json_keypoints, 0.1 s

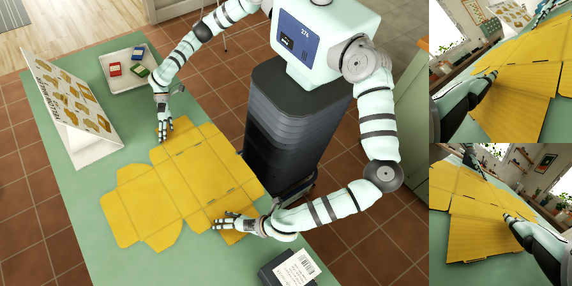R 521 -161 804, -12 24 -96, 69 72 10, 25, tips 46 87 63, 22 120 81, 3 130 85. L 509 324 803, -5 -27 -96, -86 50 -10, 25, tips 46 -87 63, 22 -121 81, 2 -130 84. Base. Camera 746 567 1775, -29 -48 -83, -85 52 -1
{"right": {"points": [534.7, -190.0, 919.9, 505.2, -177.2, 802.1, 536.3, -144.8, 806.5], "thumb": [46.3, 87.1, 62.8], "index": [22.4, 120.3, 81.3], "middle": [2.7, 129.5, 85.1]}, "left": {"points": [514.9, 356.3, 918.8, 489.7, 335.2, 801.1, 528.9, 312.6, 805.6], "thumb": [46.1, -87.2, 62.9], "index": [22.5, -120.5, 81.0], "middle": [2.4, -129.9, 84.5]}, "base": [0.0, 0.0, 0.000]}

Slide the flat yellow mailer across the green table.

{"right": {"points": [517.6, -201.7, 920.4, 486.9, -189.5, 802.9, 517.9, -157.0, 806.8], "thumb": [46.4, 87.1, 62.8], "index": [22.4, 120.4, 81.2], "middle": [3.5, 128.0, 84.5]}, "left": {"points": [499.8, 342.5, 920.1, 473.4, 322.5, 802.7, 509.6, 298.9, 806.6], "thumb": [46.2, -87.1, 62.9], "index": [22.4, -120.5, 81.1], "middle": [3.6, -125.9, 89.3]}, "base": [0.0, -0.1, 0.000]}
